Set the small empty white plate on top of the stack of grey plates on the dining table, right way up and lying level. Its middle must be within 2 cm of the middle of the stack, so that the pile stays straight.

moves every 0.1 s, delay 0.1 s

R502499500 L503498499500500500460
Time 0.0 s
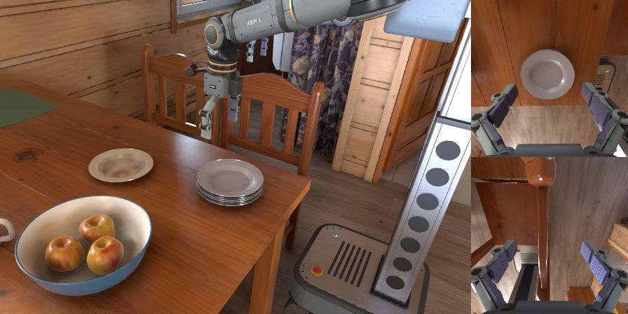C531 R528610635500600500551500586106e599552593 L496603457500600500551500586106e553514408

L501500498499501502460e503508499
L498504497498503505460e507521497
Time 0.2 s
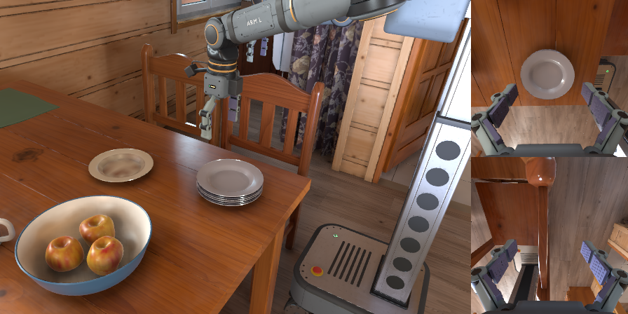C531 R528610635500600500551500586106e599552594 L496603457500600500551500586106e553514408

L493508497496504508500e515539498
L488511498494505512460e519553500
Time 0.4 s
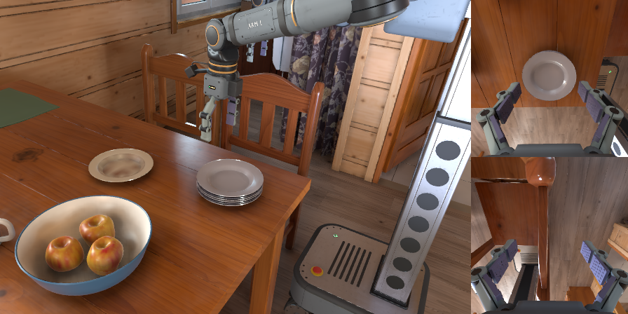C531 R528610635500600500551500586106e599553593 L495604456497600499553502585091e554516408

L484513500492506515460
L481514504490507517460
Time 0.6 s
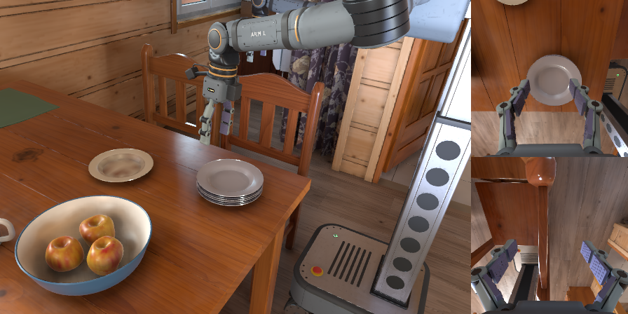C531 R528610635500600500551500586106e599553593 L492606456490599496555509583063e557524407

L479514507489507518474
L479514510487506519500
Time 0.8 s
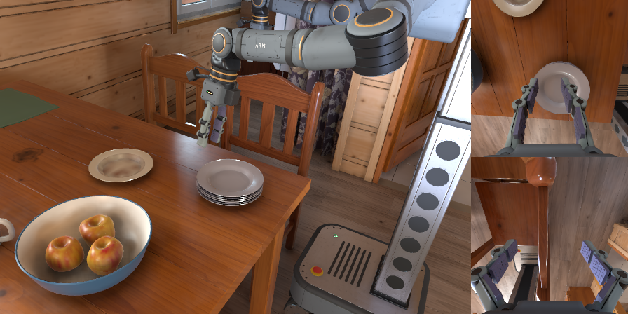C531 R528610635500600500551500586106e599553593 L489609457480598491557519580034e560535409

L479514511486505519500
L481514513485505518500
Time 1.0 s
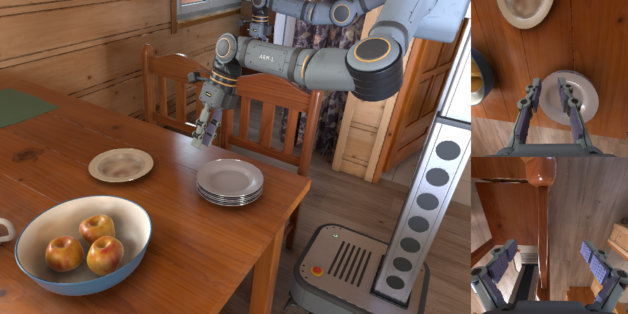C531 R528610635500600500551500586106e599553593 L485612458469594485557531576030e564548414

L481514514484505517500
L482514515484505517500
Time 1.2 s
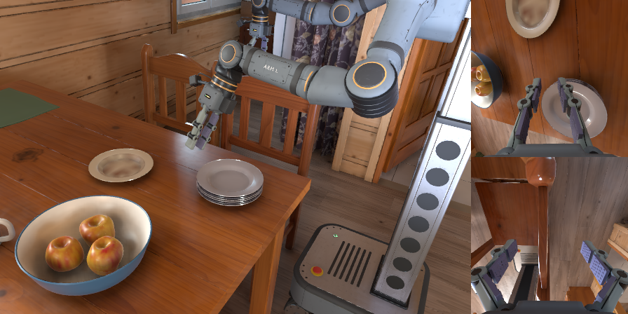C531 R528610635500600500551500586106e599553593 L481615461459589479555543571030e568560421

L482513517483504517500
L483512518483504516500
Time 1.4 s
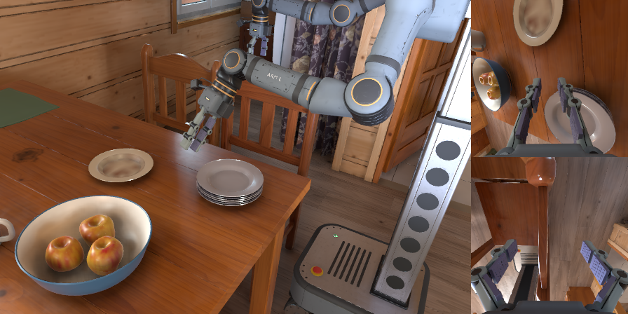C531 R528610635500600500551500586106e599553593 L477617463450582472553554565030e572569431

L483511521483504516500
L483510522483504515500
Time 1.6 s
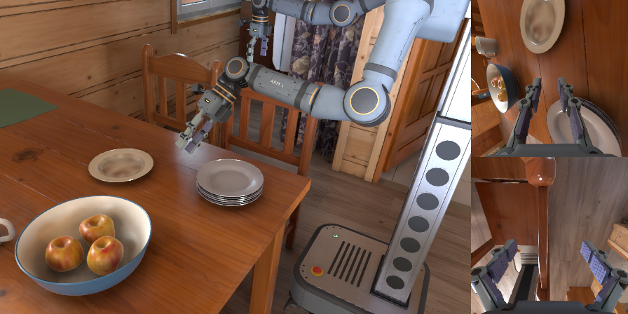C531 R528610635500600500551500586106e599553593 L474620466442574465548565558030e576575441

L483509524482505515500
L483508524482505515500
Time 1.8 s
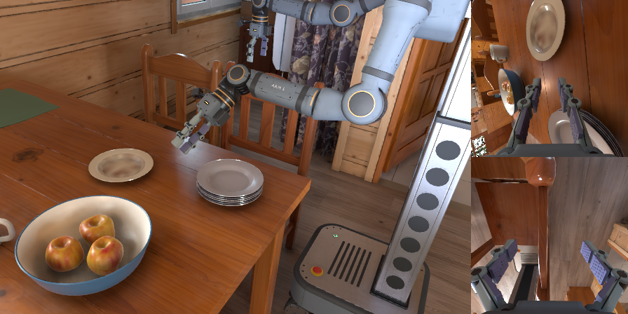C531 R528610635500600500551500586106e599553593 L471622470435565460543575550030e579579451

L484507525482505514500
L485507524482505514500
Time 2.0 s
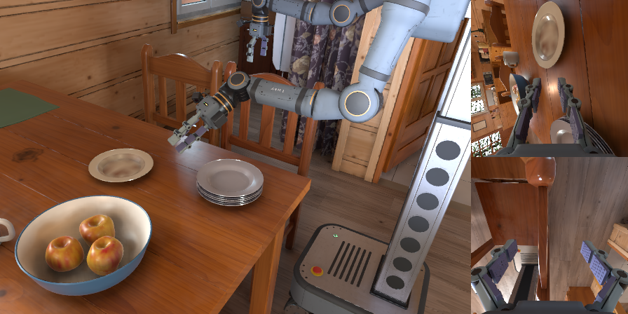C531 R528610635500600500551500586106e599553593 L468623474429554455538583541030e580582459

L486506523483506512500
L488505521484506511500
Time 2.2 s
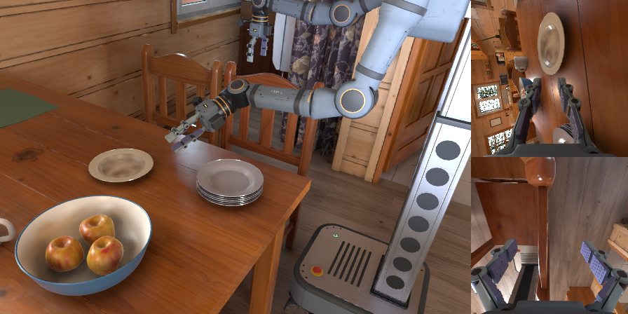C531 R528610635500600500551500586106e599553593 L465625479424543452532590530030e579582467

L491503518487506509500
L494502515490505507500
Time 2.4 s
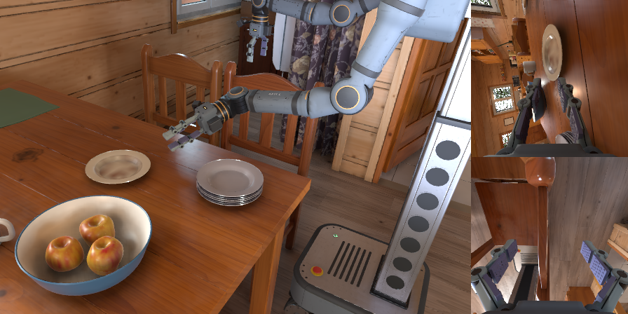C531 R528610635500600500551500586106e599553593 L463625482420533451527594521030e578582472

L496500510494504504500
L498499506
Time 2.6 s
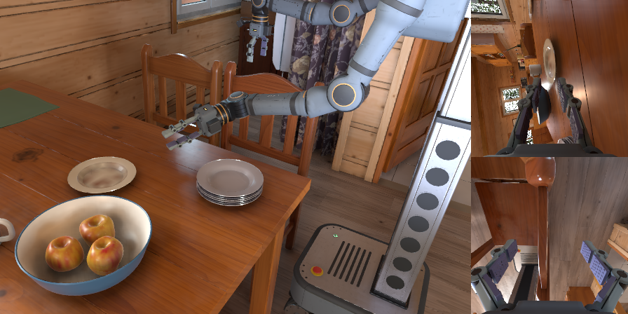C531 R528610635500600500551500586106e599553593 L462626485417527451523596514030e576581476

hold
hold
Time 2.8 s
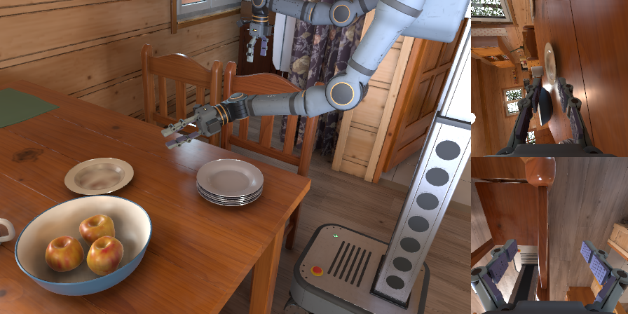C531 R528610635500600500551500586106e599553593 L461626486416526452523597513030e575581477

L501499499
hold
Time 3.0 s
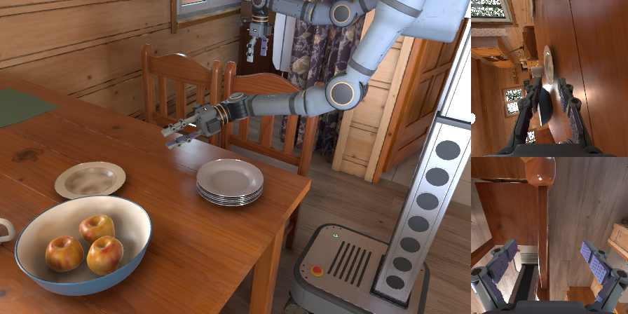C531 R528610635500600500551500586106e599553593 L461626486416526452523597513030e575581477

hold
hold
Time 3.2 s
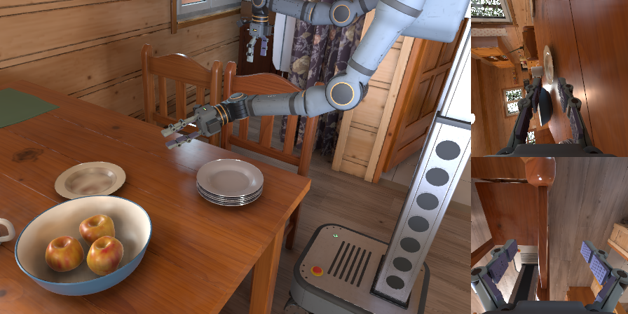C531 R528610635500600500551500586106e599553593 L461626486416526452523597513030e575581477

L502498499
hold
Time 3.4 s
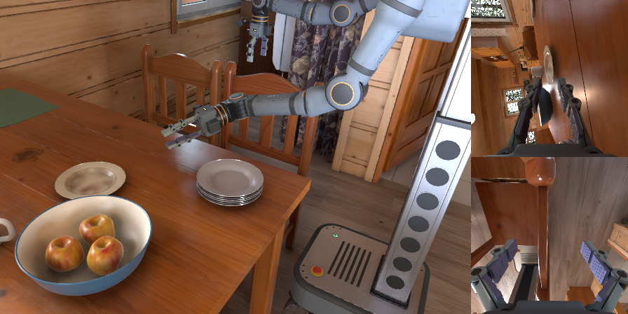C531 R528610635500600500551500586106e599553593 L461626486416526452523597513030e575581477

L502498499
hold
